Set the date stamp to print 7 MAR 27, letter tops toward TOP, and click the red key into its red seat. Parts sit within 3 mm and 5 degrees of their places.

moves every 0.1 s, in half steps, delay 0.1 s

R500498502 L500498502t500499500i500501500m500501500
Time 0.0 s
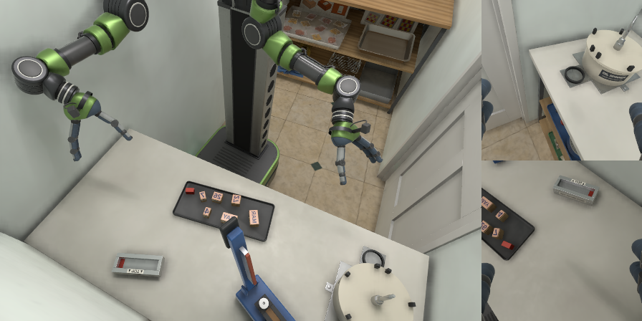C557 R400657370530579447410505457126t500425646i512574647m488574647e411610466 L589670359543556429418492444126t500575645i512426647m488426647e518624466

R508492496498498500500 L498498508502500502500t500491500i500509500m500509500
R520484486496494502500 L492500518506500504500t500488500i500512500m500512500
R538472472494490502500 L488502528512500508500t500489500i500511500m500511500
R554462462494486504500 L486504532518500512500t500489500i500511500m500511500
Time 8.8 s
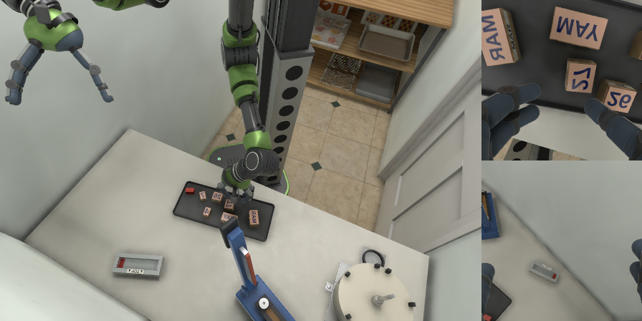C557 R417588348511558420412469465126t500425646i512574647m488574647e438585454 L496707355498600496401499517042t500531646i512471647m488471647e499623434

L479472502458502507500
L486482500
L493492499484500502500
hold
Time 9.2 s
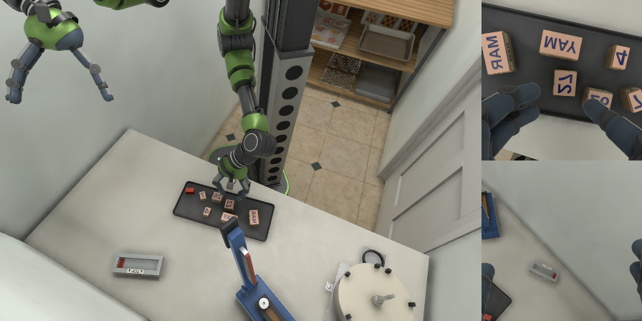C557 R417588349511558420412469465126t500425646i512574647m488574647e438585454 L492702355494596474402499519041t500530646i512471647m488471647e496619445

hold
hold
hold
L498506496508500500500
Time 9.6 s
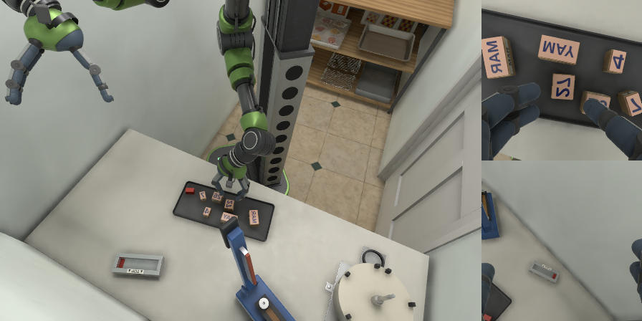C557 R417588348511558420412469465126t500425646i512574647m488574647e438585454 L492702354494596472402499518041t500530646i512471647m488471647e496619446

L497514489518500498500
L495528479530500495500
L495538476537500494500
L495544479538500492500
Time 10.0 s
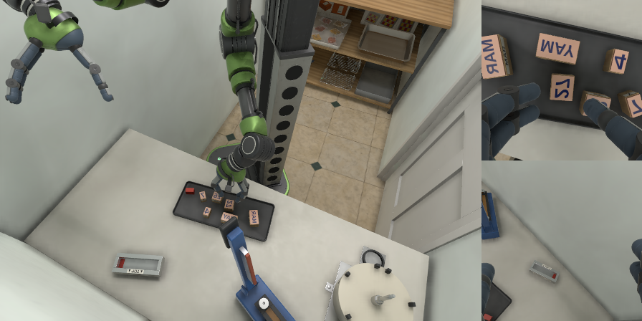C557 R417588349511558420412469465126t500425646i512574647m488574647e438585454 L491704353495598479402499518041t500530646i512471647m488471647e498621442

L497542483534500494500
L497538492524500495500
L498532496
L499522501
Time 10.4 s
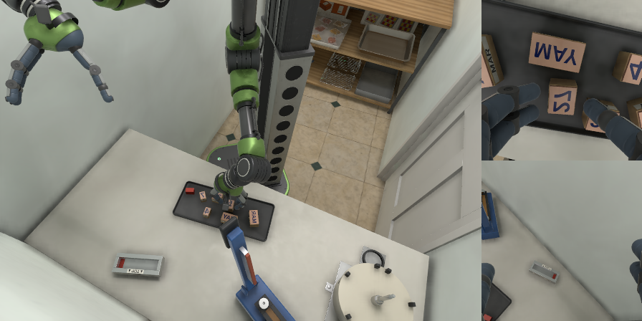C557 R417588348511558420412469465126t500425646i512574647m488574647e438585454 L491711350499600498402499518041t500530646i512471647m488471647e502624429

hold
hold
hold
hold
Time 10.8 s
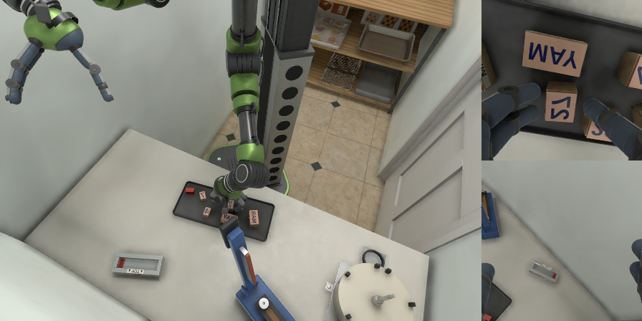C557 R417588349511558420412469465126t500425646i512574647m488574647e438585454 L490714350499600500402499518041t500530646i512471647m488471647e502625426

hold
L504502501t500495500i500504500m500504500
L504506501499500499500i500505500m500505500
Lt500494500i500505500m500505500
Lt500494500i500505500m500505500
Lt500498500i500502500m500502500
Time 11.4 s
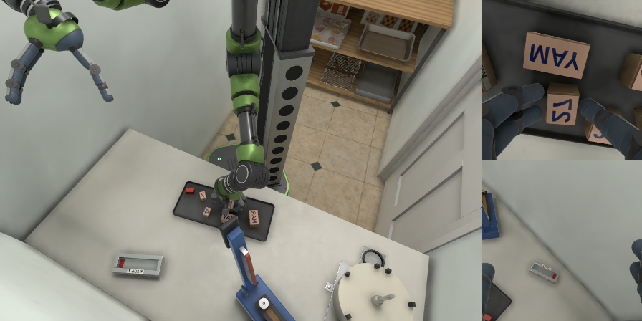C557 R417588348511558420412469465126t500425646i512574647m488574647e438585454 L491715350500600500402500518033t500525646i512475647m488475647e502625426

L501496501t500496499i500503499m500503499
L501482501t500493497i500506498m500505498
L501464501500504500500t500492497m500506498
L497452500497518500500i500506499
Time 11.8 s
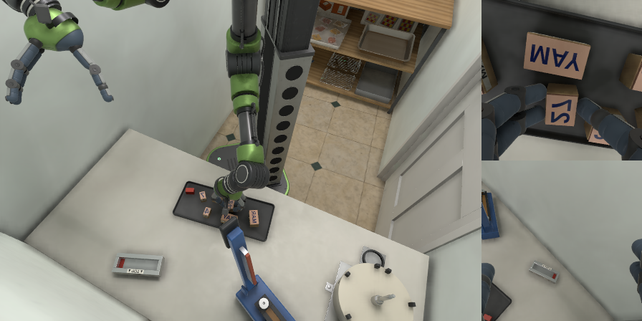C557 R417588348511558420412469465126t500425646i512574647m488574647e438585454 L491715350500600500402500518027t500522645i512478646m488478646e502625426

L493450496496538502500m500506499
L484458488489564500500
L476468479483586500500i500506498
L467478474476602499500
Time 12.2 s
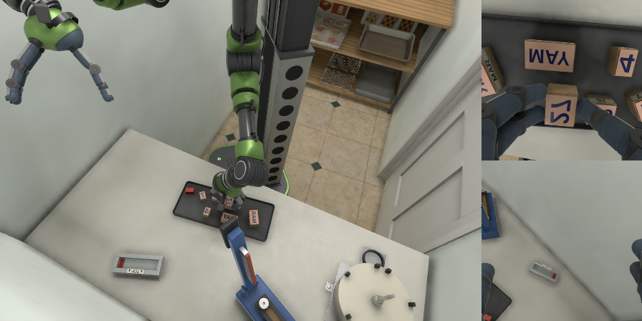C557 R417588349511558420412469465126t500425646i512574647m488574647e438585454 L490708349500600497406501535026t500521645i512478647m488478646e503625426

L460482470474608498500
L455484466472612495500
L451486461473612491500
L448488462474612489500
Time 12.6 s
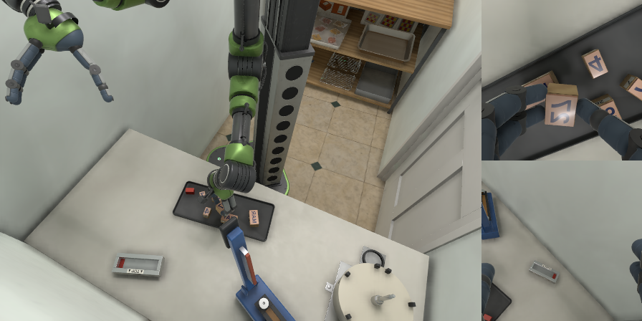C557 R417588348511558420412469465126t500425646i512574647m488574647e438585454 L484704343496599484440510579026t500521645i512478646m488478647e504625422

L445488459476612485500
L445490459478612482500
L444490455480612478500
L444492455482612475500
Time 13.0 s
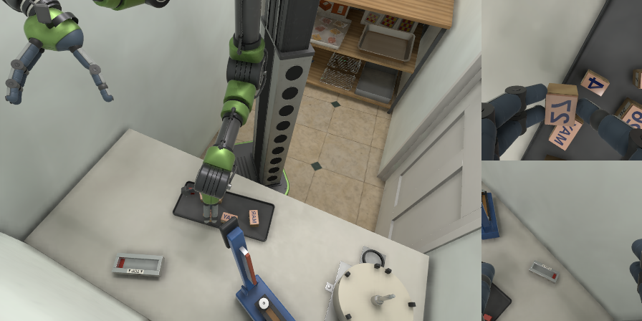C557 R417588348511558420412469465126t500425646i512574647m488574647e438585454 L474703336490596474506527596026t500521645i512478646m488478647e504626413

L442492453484612473500
L442492453484612473500
L442492453485612472500
L442494453484612471500
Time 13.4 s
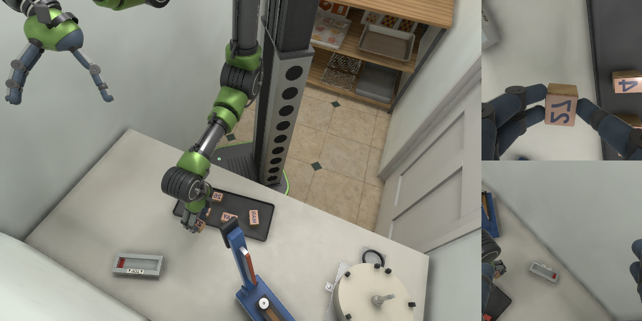C557 R417588348511558420412469465126t500425646i512574647m488574647e438585454 L466702328487595472558530576026t500521645i512478646m488478647e501626407

L442494453482612469500
L442496453481612471500
L444496455481610471500
L444496455485610469500
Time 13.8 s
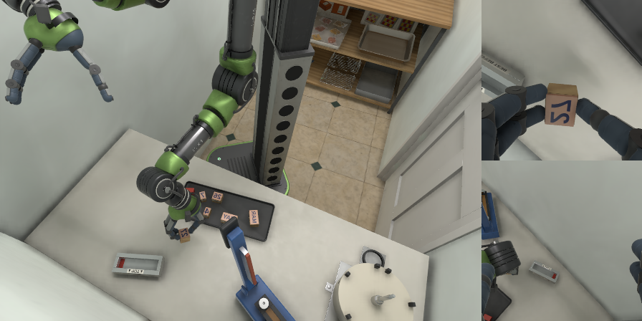C557 R417588348511558420412469465126t500425646i512574647m488574647e438585454 L456702321485595472595522524026t500521645i512478646m488478647e496625401

L444498455489610468500
L444498455494612466500
L448500456499612466500
L448500456505612466500
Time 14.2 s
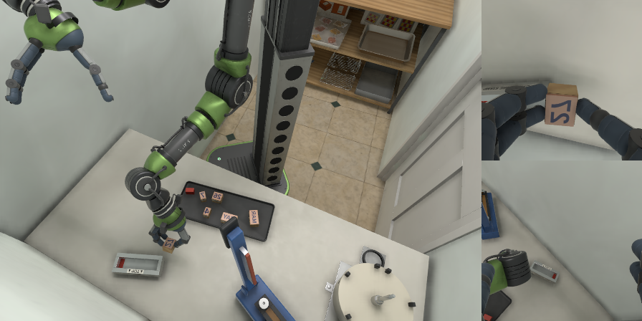C557 R417588349511558420412469465126t500425646i512574647m488574647e438585454 L447702313485596475593505463026t500521645i512478646m488478647e492624398

L451502459509610467500
L452502460513610469500
L457504461516608471500
L465506467516602477500
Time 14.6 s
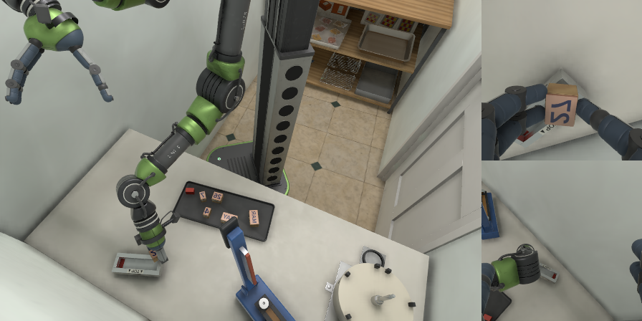C557 R417588348511558420412469465126t500425646i512574647m488574647e438585454 L438703306491599488554494416026t500521645i512478646m488478647e487622392

L473508474514592483500
L481512482510572490500
L490516490504550496500
L497512497501528499500
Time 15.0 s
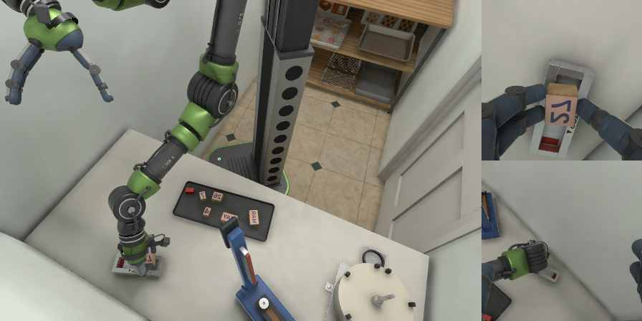C557 R417588348511558420412469465126t500425646i512574647m488574647e438585454 L433704301499600499504499400026t500521645i512478646m488478647e483620385

L500506500500514500500
hold
hold
hold
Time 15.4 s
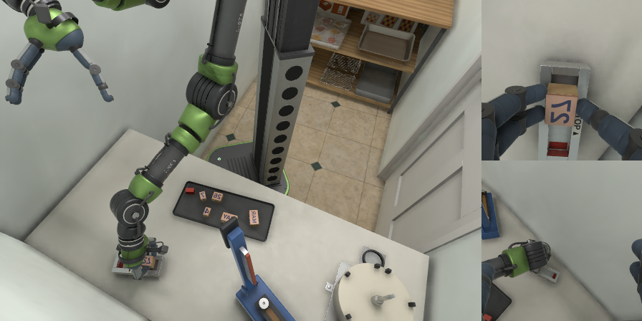C557 R417588348511558420412469465126t500425646i512574647m488574647e438586454 L432706301500600500492500400026t500521645i512478646m488478647e482619384

Lt500495499m500506498
hold
L506498500501498501500
L508500497503498503500
L510502496506498503500
